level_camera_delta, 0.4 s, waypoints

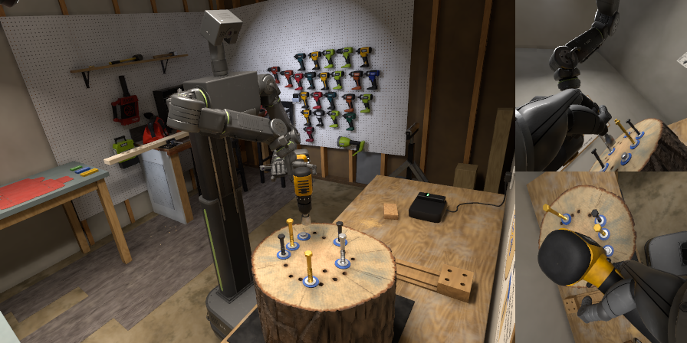R 130 427 917, 89 38 -26, -42 89 -14, 28, tips 29 20 94, 18 83 101, 5 38 77, -8 30 70, -24 43 68. L 13 486 1041, -5 57 -82, 4 82 57, 0, tips 29 -55 86, 17 -35 54, 5 -34 54, -8 -32 49, -18 -32 46. Base. Camera 1566, -5 38 92, 99 12 0

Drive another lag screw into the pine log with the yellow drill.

R564461471502500502485t497549479i500491502m500494488r500505468l505491469 L563464471500500500500t500500500i500500500m500500500r500500500l500500500 B500500500
